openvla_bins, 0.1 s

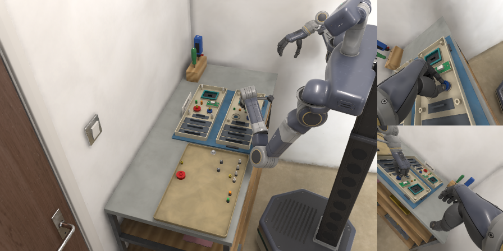R 524 -374 1885, -16 82 55, -99 -12 -11, 66, tips 14 6 125, 21 87 126, 4 87 125, -12 88 122, -28 89 109. L 312 -60 1826, 5 75 66, -15 66 -74, 0, tips 15 -38 124, 16 -56 126, 6 -44 74, -10 -40 66, -21 -39 60. Base. Camera 1228, -5 -75 -66

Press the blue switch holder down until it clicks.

128 128 128 128 128 128 176 128 128 128 128 128 128 128 128 128 128 128 128 128 128 128 128 130 129 128 128 128 1 128 128 128 128 128 128 129 128 128 128 128 128 128 128 128 128 128 128
